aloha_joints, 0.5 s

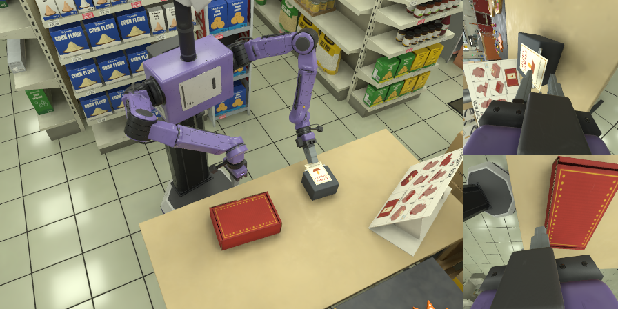R joints 118 23 53 102 -47 -73 -4, 478 -79 972, 1 0 -100, 100 -3 1, 0. L joints 125 34 -3 117 -51 48 -116, 535 305 884, 78 -23 -58, -55 16 -82, 34. Torso joints 795. Base. Camera 1180 -575 2181, -53 36 -77, 58 82 -1
[2.180, 0.600, -0.044, 2.034, -0.883, 0.839, -2.028, 0.36, 2.065, 0.408, 0.923, 1.780, -0.820, -1.279, -0.063, 0.00, 0.795, 0.000, 0.000, 0.000]

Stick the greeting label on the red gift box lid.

[2.164, 0.585, -0.024, 2.008, -0.866, 0.825, -2.016, 0.36, 2.065, 0.408, 0.924, 1.779, -0.819, -1.280, -0.064, 0.00, 0.795, 0.000, 0.000, 0.001]
